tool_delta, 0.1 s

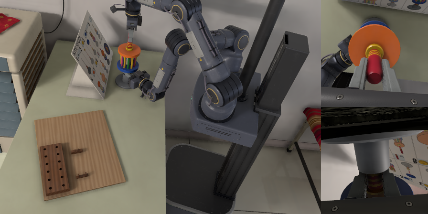R -34 1026 1331, -69 0 72, -72 0 -69, 22. L -29 828 1327, 0 100 0, -5 0 100, 22. Base. Camera 1100, 10 69 72, 99 -14 0

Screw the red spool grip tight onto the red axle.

R501499500500500500478 L500500500499501556478 B500500500
